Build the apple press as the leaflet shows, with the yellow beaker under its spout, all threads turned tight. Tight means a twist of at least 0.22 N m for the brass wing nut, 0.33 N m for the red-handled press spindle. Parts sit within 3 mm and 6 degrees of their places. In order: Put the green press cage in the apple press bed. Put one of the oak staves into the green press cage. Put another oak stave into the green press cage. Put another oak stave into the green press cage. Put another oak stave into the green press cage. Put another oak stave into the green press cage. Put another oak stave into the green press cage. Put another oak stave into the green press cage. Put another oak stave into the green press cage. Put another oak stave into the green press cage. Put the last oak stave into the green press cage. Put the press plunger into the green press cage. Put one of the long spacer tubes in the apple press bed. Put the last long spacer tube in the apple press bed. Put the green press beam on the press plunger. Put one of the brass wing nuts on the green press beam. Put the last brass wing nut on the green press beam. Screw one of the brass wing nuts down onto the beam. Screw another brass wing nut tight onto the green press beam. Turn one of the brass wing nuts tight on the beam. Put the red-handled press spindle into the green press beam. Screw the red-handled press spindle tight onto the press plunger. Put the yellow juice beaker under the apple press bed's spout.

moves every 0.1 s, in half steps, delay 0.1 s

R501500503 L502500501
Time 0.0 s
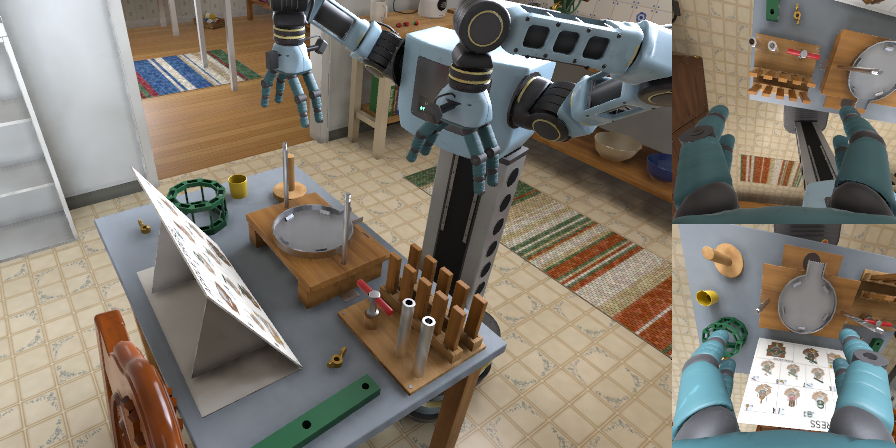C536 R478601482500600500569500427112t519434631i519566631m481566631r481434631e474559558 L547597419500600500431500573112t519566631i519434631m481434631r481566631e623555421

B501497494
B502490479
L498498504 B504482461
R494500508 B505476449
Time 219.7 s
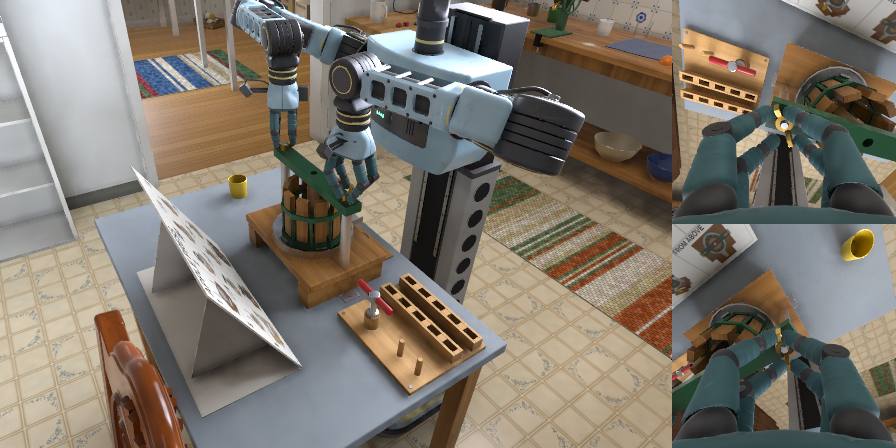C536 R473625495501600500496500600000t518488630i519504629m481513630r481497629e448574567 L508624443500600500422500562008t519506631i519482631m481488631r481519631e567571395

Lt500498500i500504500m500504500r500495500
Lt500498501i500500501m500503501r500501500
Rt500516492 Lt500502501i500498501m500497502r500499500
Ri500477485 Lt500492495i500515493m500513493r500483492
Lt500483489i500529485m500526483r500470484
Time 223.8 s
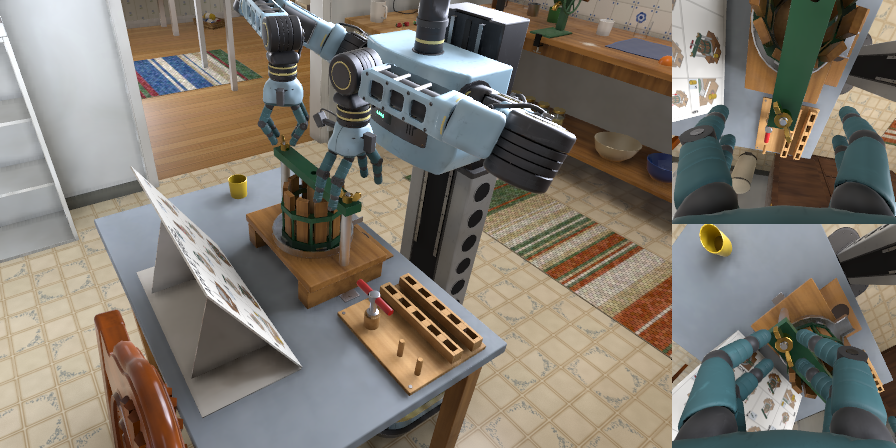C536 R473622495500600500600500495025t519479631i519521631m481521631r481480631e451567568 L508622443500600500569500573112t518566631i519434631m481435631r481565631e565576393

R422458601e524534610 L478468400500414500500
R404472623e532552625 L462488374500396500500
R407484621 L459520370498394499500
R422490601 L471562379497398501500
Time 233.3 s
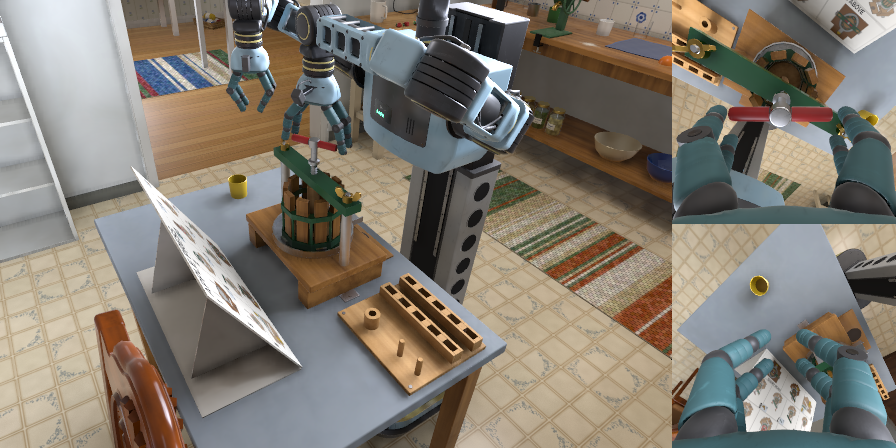C536 R452614520500600500600500495025t519479631i519521631m481521631r481480631e458578594 L492613473500600499410500544112t518564631i519434631m481437631r481563631e539560414

Lr500501500
L502498501
hold
L503496499
L503484499
L503472499501500498500
L497464505514500491500
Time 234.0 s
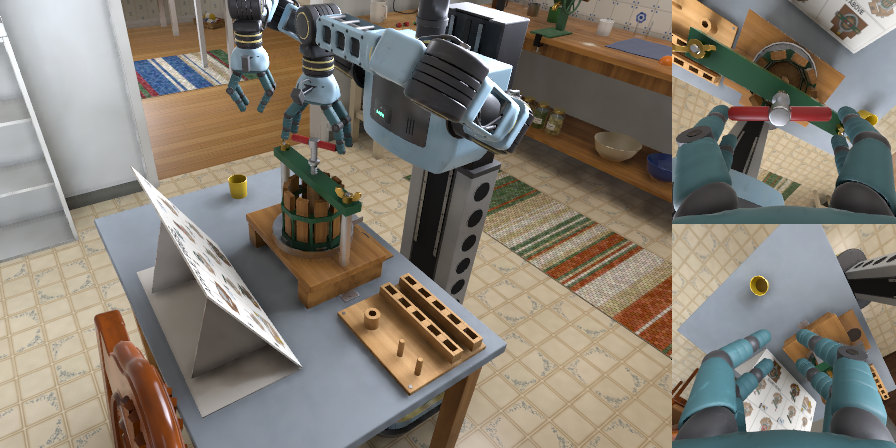C536 R452614520500600500600500495025t519479631i519521631m481521631r481480631e458578594 L492612473500600498410500544112t518564631i519436631m481436631r481564631e539560414

L489466512528500485500
L483474516540500480500
L479482518545500478500
L479488518548500478500
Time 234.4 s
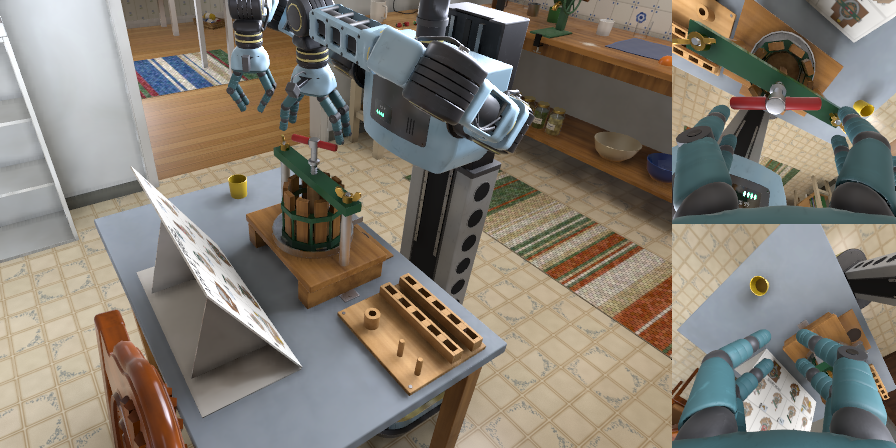C536 R452614520500600500600500495025t519479631i519521631m481521631r481480631e458578594 L490607475506599509410501544112t518564631i519436631m481436631r481564631e538562413

L479492518548498478500
L481492519548498478500
L480492521548498478500
L478494520548500478500
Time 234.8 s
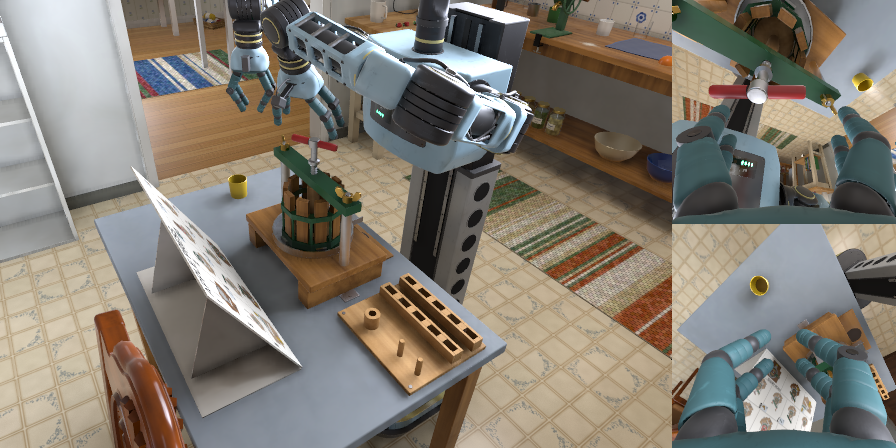C536 R452614520500600500600500495025t519479631i519521631m481521631r481480631e458578594 L487605479517593534410501544112t518564631i519436631m481436631r481564631e535569412

L479496518547500479500
L486510513535500485500
L494526508
L501532503
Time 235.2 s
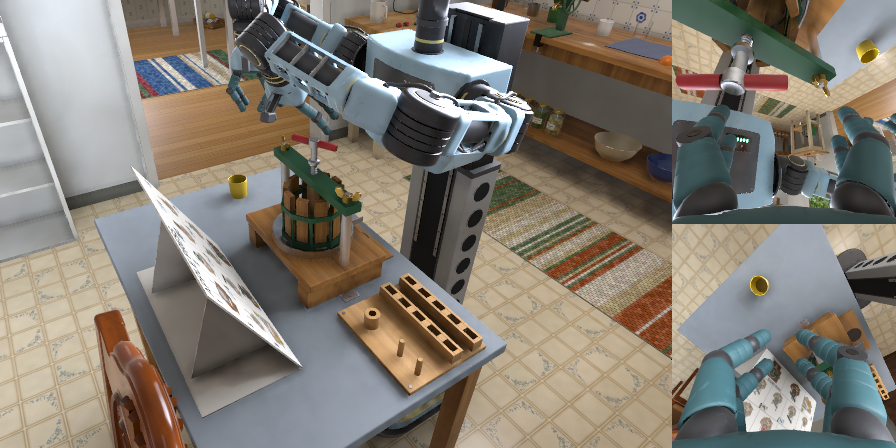C536 R452614520500600500600500495025t519479631i519521631m481521631r481480631e458578594 L483605482527579555410500544112t518564631i519436631m481436631r481564631e531578411

L505528498
L516518486
L523510469
L509504435
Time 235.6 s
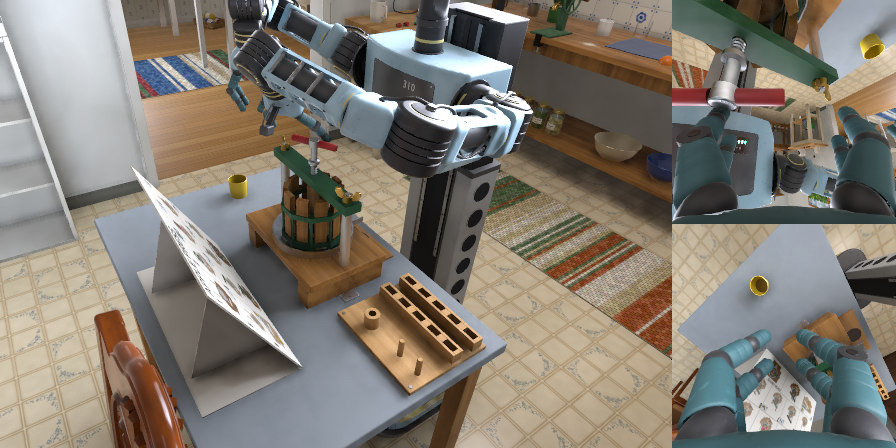C536 R452614520500600500600500495025t519479631i519521631m481521631r481480631e458578594 L484609482528577558410500544112t518564631i519436631m481436631r481564631e532581410

L483502412
L436502424
L400504459
L395504524
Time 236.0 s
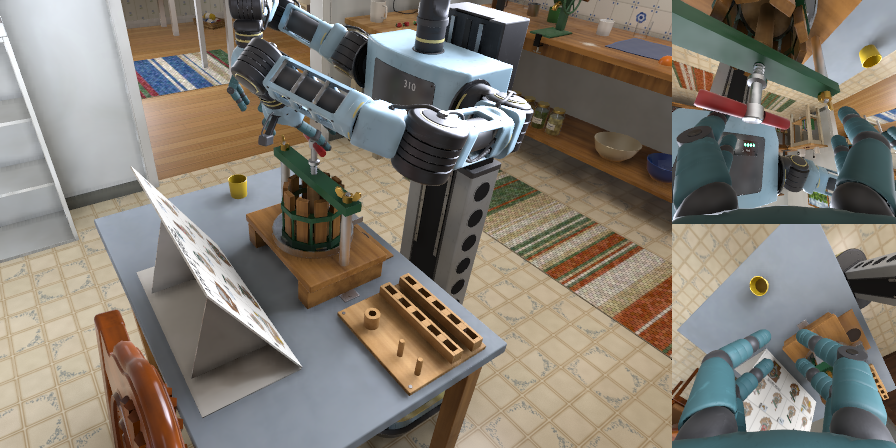C536 R453614520500600499600500495025t519479631i519521631m481521631r481480631e458578594 L482609472528577558410500544112t518564631i519436631m481436631r481564631e534582407

L419504582i500502501e425488596
L481504614i500504502
L543502613i500507503
L595502568i500509504
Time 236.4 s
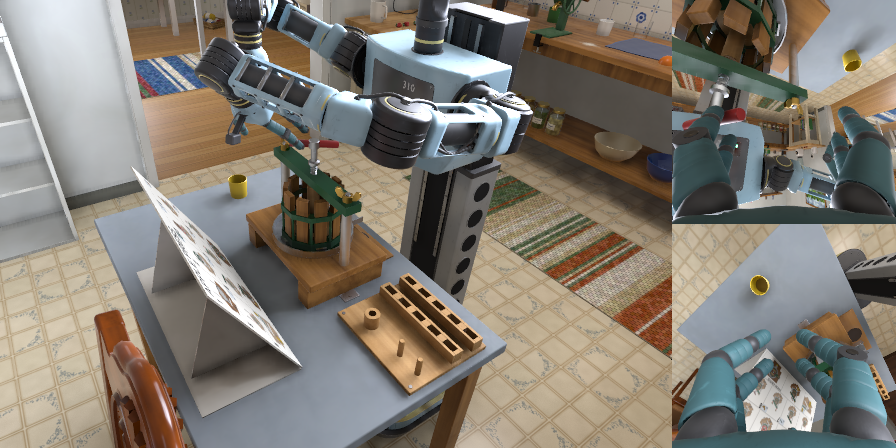C536 R452615520500600500600500495025t519479631i519521631m481521631r481480631e458578594 L469610478529576558410501544112t518564631i519430629m481436631r481564631e523581419

L621500509i500508503
L605500442
L564502396
L494504386i500495498
